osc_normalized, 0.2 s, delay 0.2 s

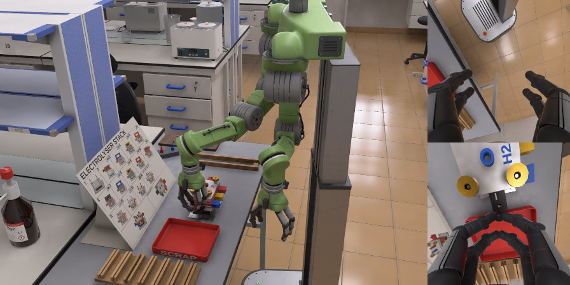R 388 194 99, 0 0 -100, -93 38 0, 8, tips 19 -11 146, 18 13 146, -18 6 145, -18 -5 145. L 113 348 131, 0 0 -100, -83 56 0, 93, tips 18 54 147, 18 -54 147, -18 -55 146, -18 55 147. Base. Camera 180 1517 1076, 8 -88 -48, -100 -8 -4

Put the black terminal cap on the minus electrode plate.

[-0.022, -0.040, -0.030, 0.000, 0.000, 0.000, 1.00, 0.000, 0.000, 0.000, 0.000, 0.000, 0.000, 0.000, 0.000, 0.000, 0.000, 0.000, 0.000, 0.000, 0.000, 0.000, 0.000, 0.000, 0.000, -0.47, 0.000, 0.000, 0.000, 0.000, 0.000, 0.000, 0.000, 0.000, 0.000, 0.000, 0.000, 0.000, 0.000, 0.000, 0.000]
